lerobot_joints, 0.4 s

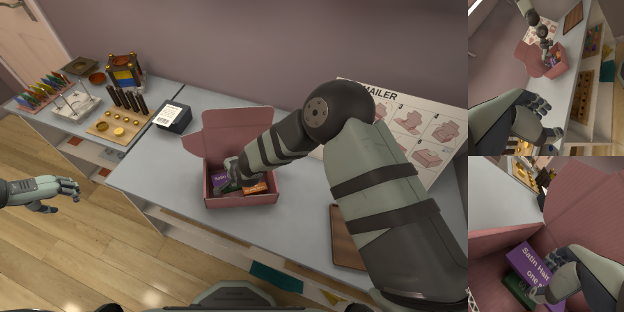R joints 111 -11 27 98 20 26 -3, 504 12 60, 2 1 -100, 95 31 3, 45, tips 13 10 105, 17 68 105, 3 68 105, -11 67 102. L joints 166 34 -55 122 -36 -29 -98, 336 404 223, 9 4 -100, -62 79 -2, 35, tips 13 -16 105, 18 -63 105, 4 -63 105, -11 -63 102. Torso joints 768. Base. Head 0 54. Camera 127 3 711, 58 0 -81, 0 -100 0
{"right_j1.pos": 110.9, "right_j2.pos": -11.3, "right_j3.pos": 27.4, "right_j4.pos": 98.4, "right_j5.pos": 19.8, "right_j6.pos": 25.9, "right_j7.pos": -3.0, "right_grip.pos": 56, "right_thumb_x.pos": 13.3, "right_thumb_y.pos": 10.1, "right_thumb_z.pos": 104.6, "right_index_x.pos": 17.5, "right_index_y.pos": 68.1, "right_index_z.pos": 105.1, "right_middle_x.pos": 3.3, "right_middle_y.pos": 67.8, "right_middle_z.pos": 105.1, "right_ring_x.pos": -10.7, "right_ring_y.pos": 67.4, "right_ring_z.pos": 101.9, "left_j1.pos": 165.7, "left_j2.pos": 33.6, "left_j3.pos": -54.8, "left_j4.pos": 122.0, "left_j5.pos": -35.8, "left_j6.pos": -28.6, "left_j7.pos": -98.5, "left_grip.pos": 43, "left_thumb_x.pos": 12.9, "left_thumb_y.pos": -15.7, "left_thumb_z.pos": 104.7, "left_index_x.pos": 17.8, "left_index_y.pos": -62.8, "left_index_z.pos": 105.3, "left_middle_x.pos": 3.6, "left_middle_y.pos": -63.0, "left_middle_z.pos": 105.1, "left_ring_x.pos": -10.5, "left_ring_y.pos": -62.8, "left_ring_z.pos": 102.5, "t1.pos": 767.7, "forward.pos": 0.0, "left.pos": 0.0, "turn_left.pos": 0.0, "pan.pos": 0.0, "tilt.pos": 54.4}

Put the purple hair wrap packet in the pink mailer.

{"right_j1.pos": 106.8, "right_j2.pos": -10.5, "right_j3.pos": 27.4, "right_j4.pos": 96.2, "right_j5.pos": 19.9, "right_j6.pos": 27.7, "right_j7.pos": -5.2, "right_grip.pos": 38, "right_thumb_x.pos": 13.2, "right_thumb_y.pos": 17.1, "right_thumb_z.pos": 104.2, "right_index_x.pos": 17.5, "right_index_y.pos": 65.8, "right_index_z.pos": 104.6, "right_middle_x.pos": 3.4, "right_middle_y.pos": 65.5, "right_middle_z.pos": 104.6, "right_ring_x.pos": -10.6, "right_ring_y.pos": 65.9, "right_ring_z.pos": 101.7, "left_j1.pos": 165.9, "left_j2.pos": 33.5, "left_j3.pos": -54.9, "left_j4.pos": 122.1, "left_j5.pos": -35.8, "left_j6.pos": -28.7, "left_j7.pos": -98.5, "left_grip.pos": 42, "left_thumb_x.pos": 12.8, "left_thumb_y.pos": -15.5, "left_thumb_z.pos": 104.4, "left_index_x.pos": 17.8, "left_index_y.pos": -62.8, "left_index_z.pos": 105.4, "left_middle_x.pos": 3.6, "left_middle_y.pos": -63.1, "left_middle_z.pos": 105.1, "left_ring_x.pos": -10.5, "left_ring_y.pos": -62.2, "left_ring_z.pos": 102.3, "t1.pos": 767.1, "forward.pos": 0.1, "left.pos": 0.1, "turn_left.pos": 0.0, "pan.pos": 0.0, "tilt.pos": 54.4}
